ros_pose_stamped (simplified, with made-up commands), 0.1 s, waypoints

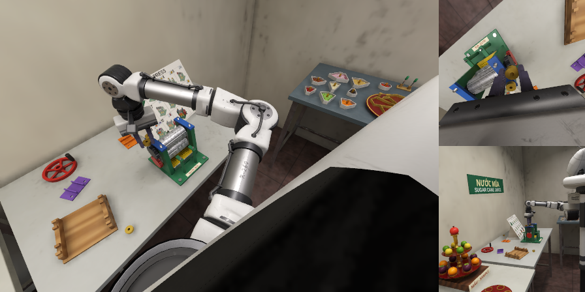R 710 -59 230, -1 0 -100, 3 100 0, 26. Base. Head -34 49. Camera 235 -44 665, 55 -37 -75, -56 -83 0
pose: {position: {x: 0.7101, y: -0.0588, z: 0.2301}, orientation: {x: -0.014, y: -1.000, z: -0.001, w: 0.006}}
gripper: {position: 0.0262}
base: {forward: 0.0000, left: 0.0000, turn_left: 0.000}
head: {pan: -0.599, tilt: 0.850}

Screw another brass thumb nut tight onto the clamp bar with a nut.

pose: {position: {x: 0.7037, y: -0.0822, z: 0.2294}, orientation: {x: 0.053, y: -0.999, z: 0.001, w: 0.006}}
gripper: {position: 0.0003}
base: {forward: 0.0004, left: 0.0003, turn_left: 0.000}
